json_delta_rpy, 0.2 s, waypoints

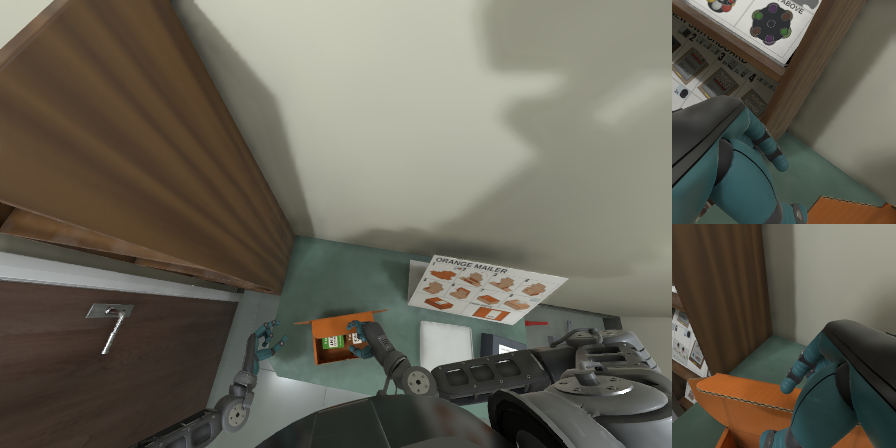R 133 -39 1074, 5 58 -81, 100 -8 1, 24, tips 15 20 124, 15 74 125, 7 44 74, -10 40 66. L 193 181 1008, 31 -81 -50, -93 -37 1, 21, tips 15 -22 124, 16 -72 125, 6 -44 75, -10 -40 66. Base. Head -12 69. Camera 215 -11 1809, 35 -7 -93, -21 -98 0

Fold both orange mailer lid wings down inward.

{"right": {"position": {"x": -1.3, "y": -56.2, "z": -1.5}, "rotation": {"roll": 2.9, "pitch": -0.6, "yaw": -2.5}, "thumb": {"thumb_x": -0.1, "thumb_y": -0.1, "thumb_z": 0.0}, "index": {"index_x": -0.2, "index_y": -0.6, "index_z": 0.0}, "middle": {"middle_x": 0.0, "middle_y": 0.0, "middle_z": 0.1}, "ring": {"ring_x": 0.0, "ring_y": 0.0, "ring_z": -0.1}}, "left": {"position": {"x": -0.1, "y": -2.0, "z": -0.3}, "rotation": {"roll": -0.1, "pitch": 0.0, "yaw": 0.0}, "thumb": {"thumb_x": -0.1, "thumb_y": 0.1, "thumb_z": 0.0}, "index": {"index_x": -0.3, "index_y": 0.7, "index_z": 0.1}, "middle": {"middle_x": 0.0, "middle_y": 0.4, "middle_z": -0.2}, "ring": {"ring_x": 0.0, "ring_y": 0.0, "ring_z": -0.6}}}
